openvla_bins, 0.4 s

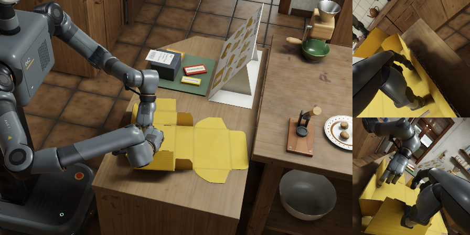R -88 104 1642, 7 43 90, 27 -88 40, 25, tips 19 18 108, 27 76 109, 6 44 75, -13 40 67. L -129 62 1832, 3 71 71, 12 -70 70, 48, tips 18 -3 123, 27 -90 124, 6 -44 75, -13 -40 67. Base. Camera 2179, 4 -70 -72

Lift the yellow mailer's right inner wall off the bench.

130 103 162 127 128 129 69 127 127 128 128 128 128 128 128 128 128 128 128 128 128 128 128 129 129 86 127 127 128 128 128 128 128 128 128 128 128 128 128 128 128
